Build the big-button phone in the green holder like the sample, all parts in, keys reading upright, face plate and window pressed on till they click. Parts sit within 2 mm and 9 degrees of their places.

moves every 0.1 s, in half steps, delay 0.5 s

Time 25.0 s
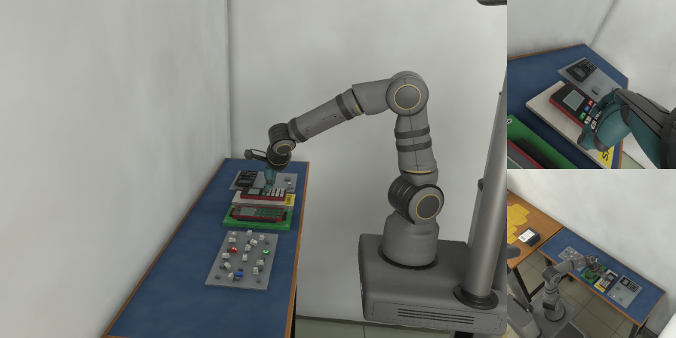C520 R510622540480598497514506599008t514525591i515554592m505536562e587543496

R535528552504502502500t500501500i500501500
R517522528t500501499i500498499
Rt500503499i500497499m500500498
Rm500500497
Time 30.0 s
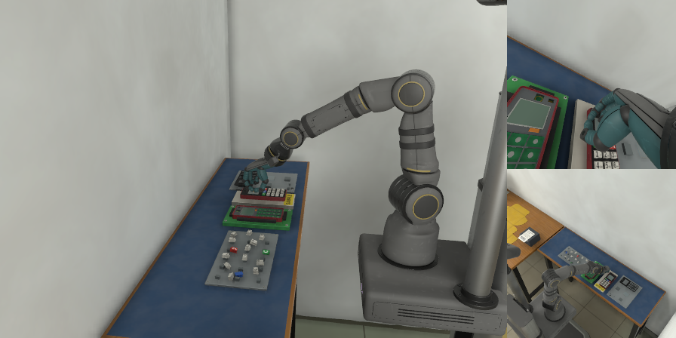C520 R499621535491599494416496554000t515531591i516545592m506536558e591542498

hold
hold
hold
hold
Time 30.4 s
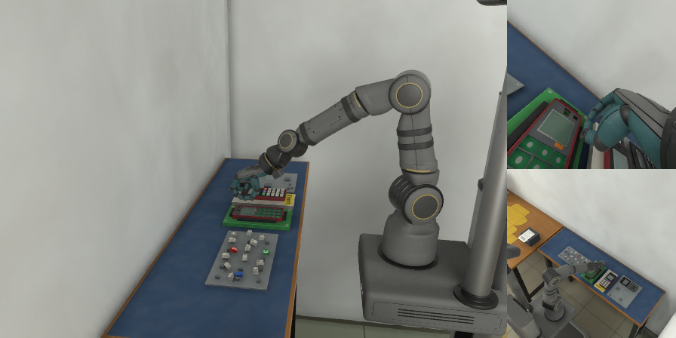C520 R492623526483598499405483527000t515531591i516545592m506536558e589542498

hold
hold
hold
R498506502
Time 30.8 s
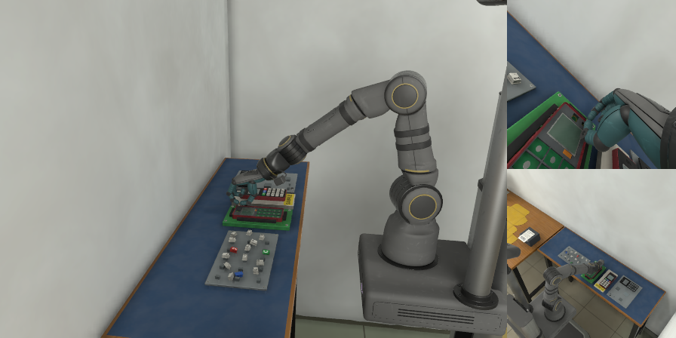C520 R490625523478598500404479517000t515531591i516545592m506536558e587543498

R496512504
R496514504
R498512502
hold
R500504498
R502502496
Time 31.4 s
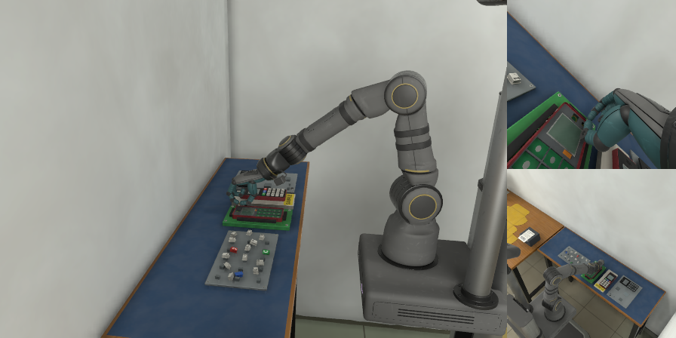C520 R490625523478598500404479517000t515531591i516545592m506536558e587543498

R503502494
hold
hold
hold
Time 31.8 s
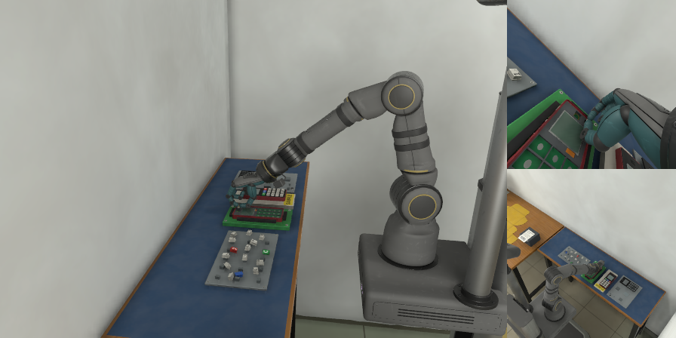C520 R489627523478598500404479517000t515531591i516545592m506536558e586543498

Rt500502499i500498499
Rt500501500i500499500
R500500500t500499500i500501500
Rt500498500
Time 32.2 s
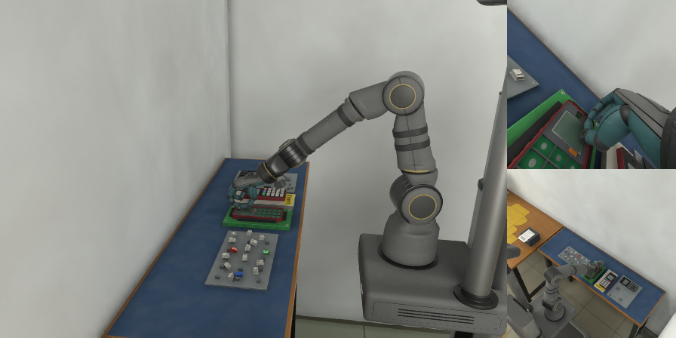C520 R490627523478598500404478517000t515531591i516545592m506536558e586543498

Rt500497500i500502499
Rt500496501i499503500
hold
hold
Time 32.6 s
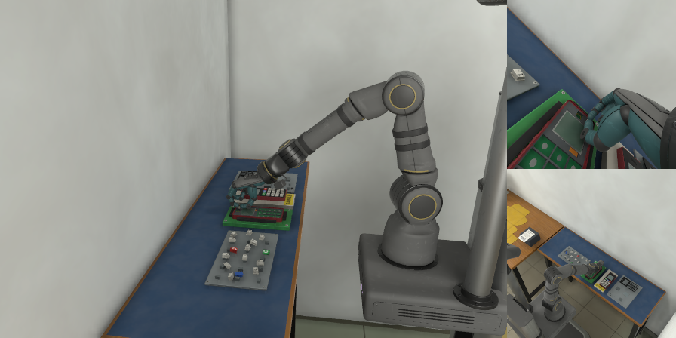C520 R490627522478598500404479517000t514531591i515546593m506536558e586543498

Rt500497501
Rt500497501
Rt500496501
hold
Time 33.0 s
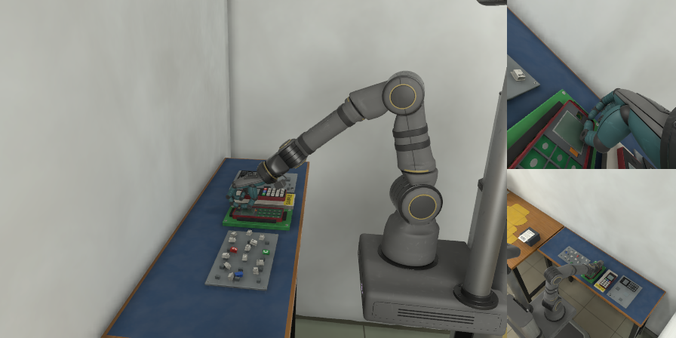C520 R490627522478598500404479517000t514530590i515548592m506536558e586543498

Rt501497501
hold
R502498502t501494501i500503499
R507488511500504500500t500491501i499506499m500500502
R518476522500506498500t499490501m500499503
R536470544501514494500m500500504
R556472564501520490500t500502500
R576482586499530488500t500505499
R588490601497534486500
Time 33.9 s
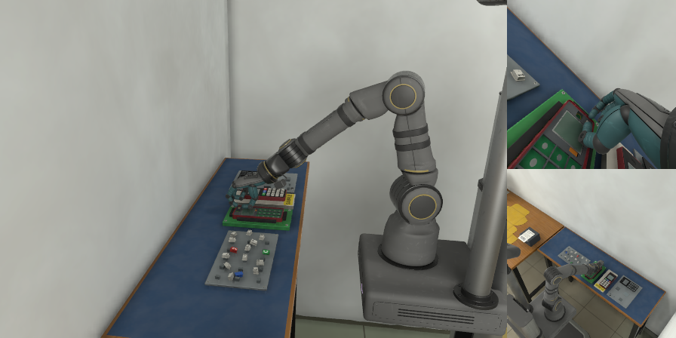C520 R490627522478598500404479517005t515526590i515550592m506536558e586543498

R598496608497538486500t500503499
R599500612498538484500
R599508612496538483500t500501500m500500501
R596518610496536483500
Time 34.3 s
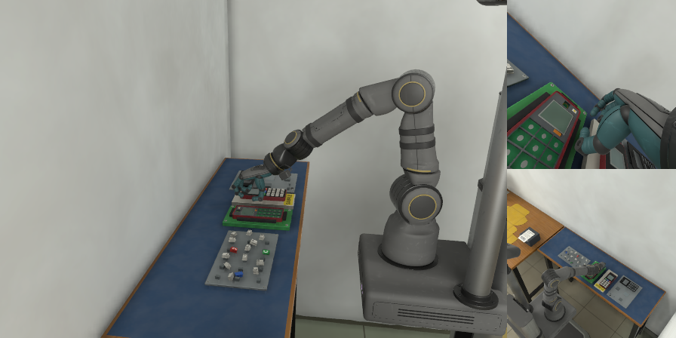C520 R495623528481598501405481523015t514518591i514555592m506536561e592542498

R587528599495534485500
R574534584495530487500
R554538562497524492500
R536536544499516494500
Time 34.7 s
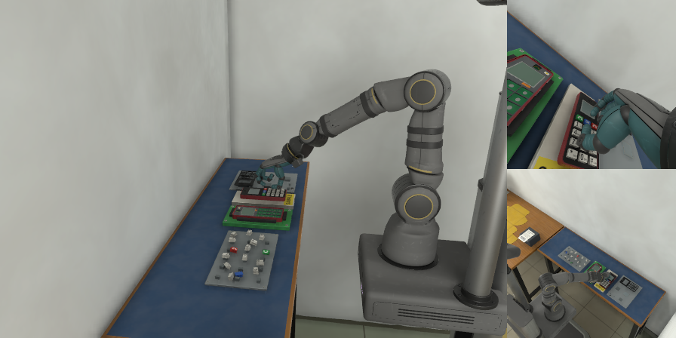C520 R511621545488599503410488542010t515523590i514555592m506536562e599542498

R518526524
R509512511500504498500
R502504504
hold
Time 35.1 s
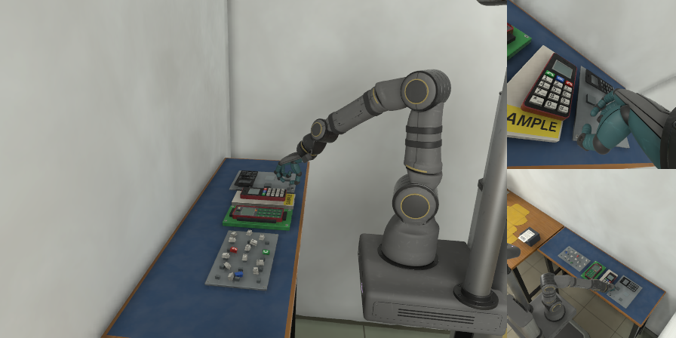C520 R527626563498600501421498561009t515524590i514555592m506536563e599542499

hold
R498500500
hold
hold
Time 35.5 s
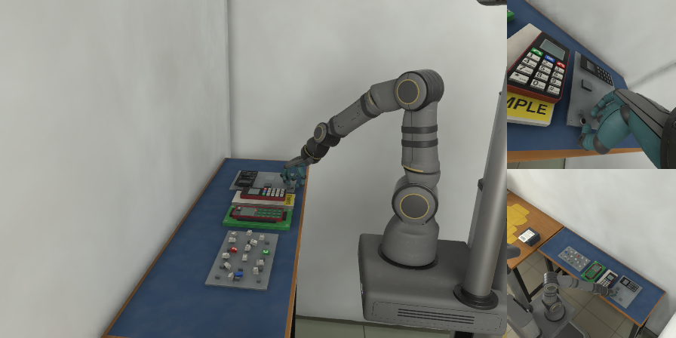C520 R531630567500600500424500565009t515524590i514555592m506536563e595542501

hold
hold
R496502496
R495506491
R493508489
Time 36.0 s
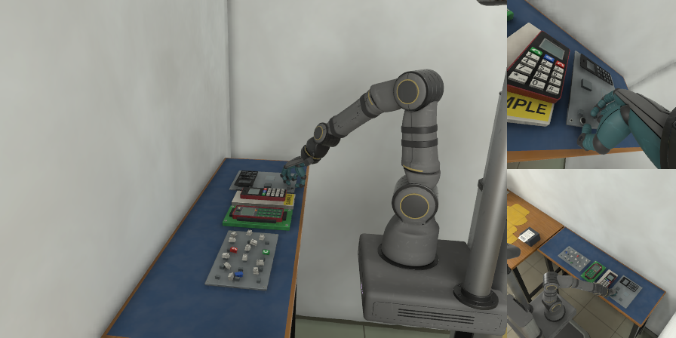C520 R531630567500600500424500565009t515524590i514555592m506536563e595542501

R493508491
hold
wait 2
R500502500
hold
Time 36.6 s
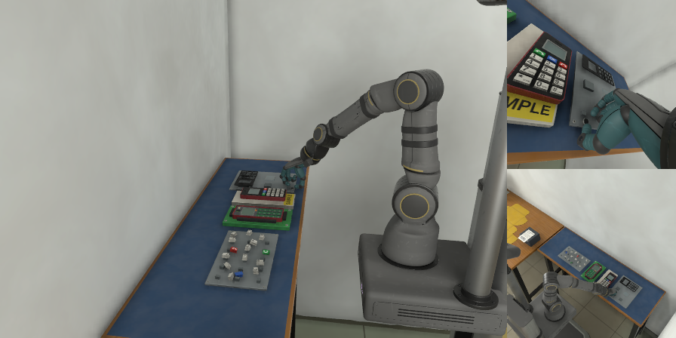C520 R530631566500600500424500565009t515524590i514555592m506536563e595542501

hold
hold
Rt500502500i500497500
Rt500504500i501495500
hold
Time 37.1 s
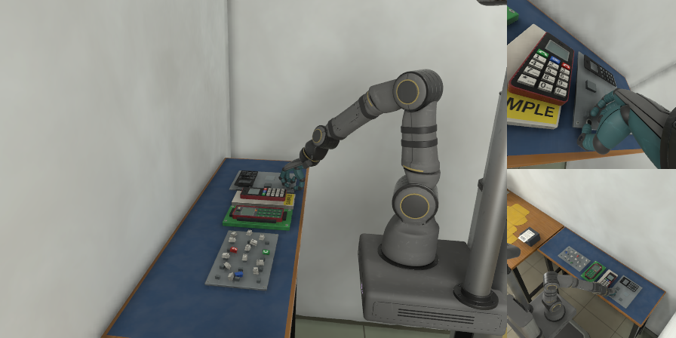C520 R530631565500600500424500565009t515524590i514555592m506536563e595542501

Rt500503500i501495500
Rt500502500i500495500
Rt500502500i500495500
Rt500502500i501495500
Rt500500499i500498498m500500499
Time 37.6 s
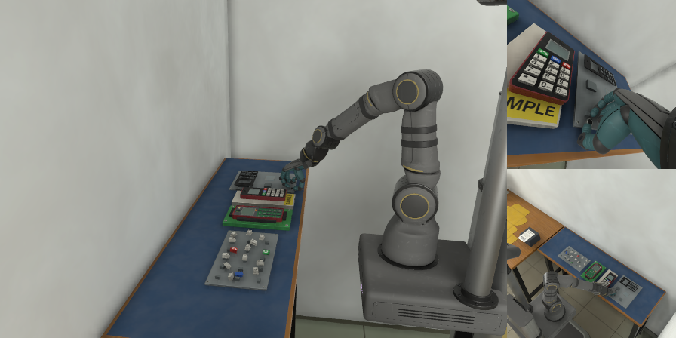C520 R530632565500600500424500565007t515525590i515553592m506536563e595542501

Rt500501498i500497497m500500497
Ri500497497
Rt501504499i501496499m500500497
Rm500500497
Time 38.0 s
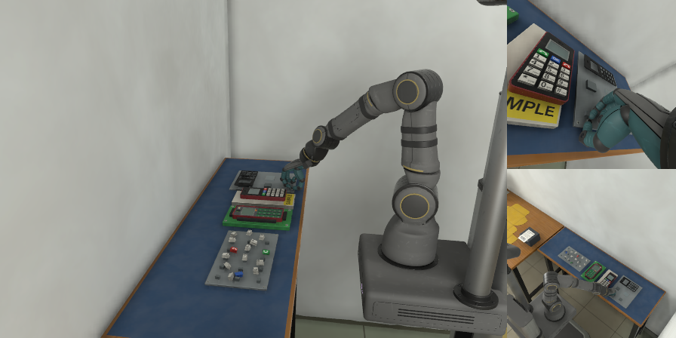C520 R530632565500600500424500565002t515528590i515548592m506536563e595542501

Rt500503499
Rt500503499
hold
R498492500
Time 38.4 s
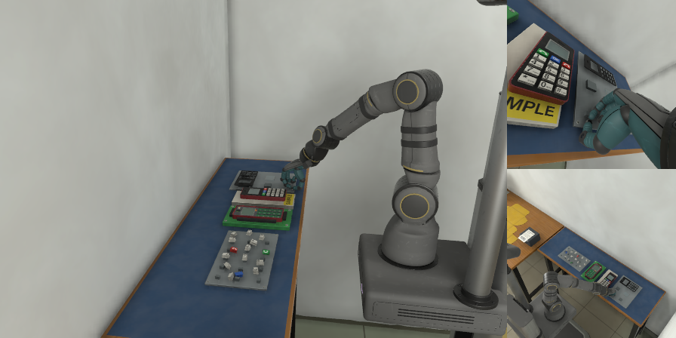C520 R530632565500600500424500565002t514527590i515547591m506536560e595542501

R496480498498500498500
R487470487494502497500
R475462473486504497500
R455460451478508496500
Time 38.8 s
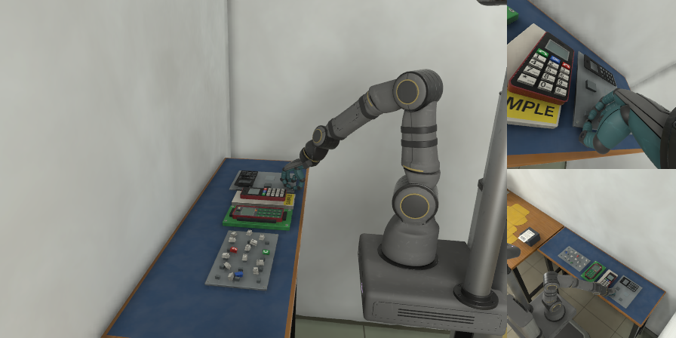C520 R530632566500600500424500565002t515527590i516547592m506536557e595542501

R438462436472510495500
R422468416470512499500
R411476403470514503500
R406486394475516510500
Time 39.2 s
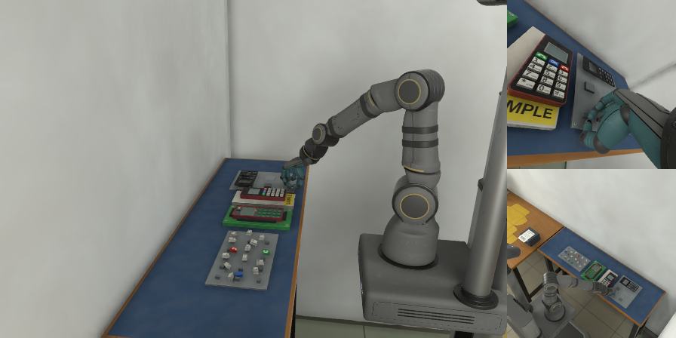C520 R530629565500600499425501566002t515527591i516547593m506536557e596542501

R404494390480516516500
R406502390487518525500
R408504392493518529500t501504498m500500499
R418508399499518530500
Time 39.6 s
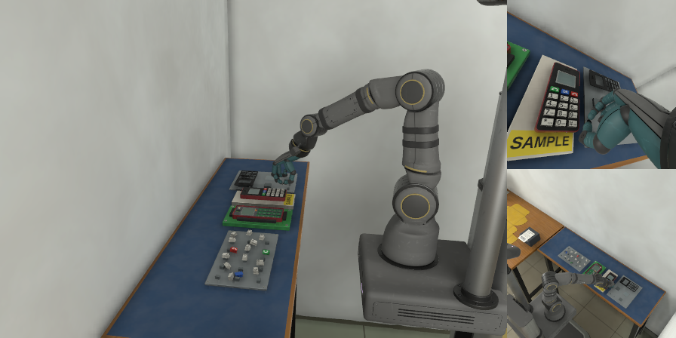C520 R521623555502599485428512569002t515527591i516547593m506536557e595542500

R428510412503516530500
R446516432506512525500i500496498m500501499
R462520454504508520500
R480516476
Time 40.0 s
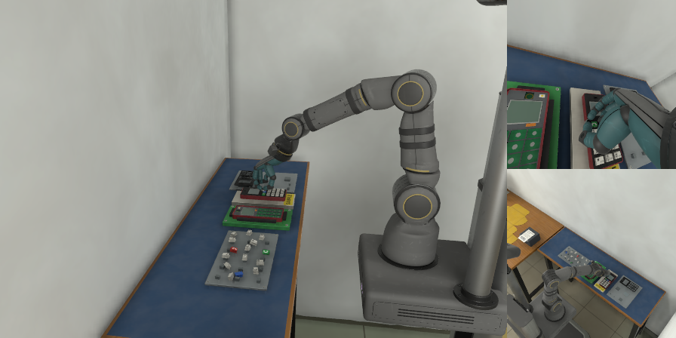C520 R507621539495596474433516573002t515527591i516547593m506536557e592542499

R491510489
hold
hold
hold
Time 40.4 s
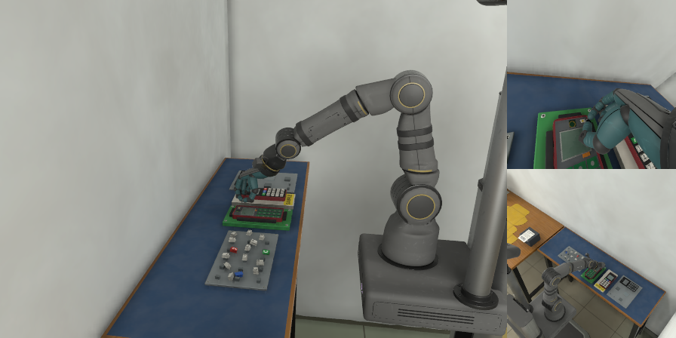C520 R492623521475594476439504579002t515527590i516547593m506537556e589542497

hold
hold
R500498504
hold
